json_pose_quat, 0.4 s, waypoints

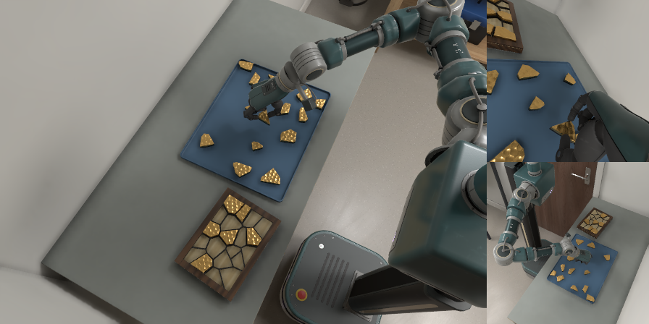R 487 -192 913, 0 -1 -100, 80 60 0, 14, tips 17 26 107, 18 66 108, 6 45 63, -10 42 56, -22 42 51. Base. Camera 299 309 1759, 19 -38 -91, -89 -45 0
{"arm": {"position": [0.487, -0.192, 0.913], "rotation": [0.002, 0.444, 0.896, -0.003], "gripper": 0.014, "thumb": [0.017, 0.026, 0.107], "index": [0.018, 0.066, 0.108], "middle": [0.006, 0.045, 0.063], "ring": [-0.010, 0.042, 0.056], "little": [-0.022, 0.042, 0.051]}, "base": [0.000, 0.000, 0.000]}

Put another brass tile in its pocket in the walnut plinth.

{"arm": {"position": [0.444, -0.071, 0.913], "rotation": [-0.002, 0.557, 0.830, -0.002], "gripper": 0.000, "thumb": [0.017, 0.034, 0.103], "index": [0.019, 0.057, 0.104], "middle": [0.007, 0.045, 0.063], "ring": [-0.010, 0.044, 0.056], "little": [-0.022, 0.042, 0.050]}}
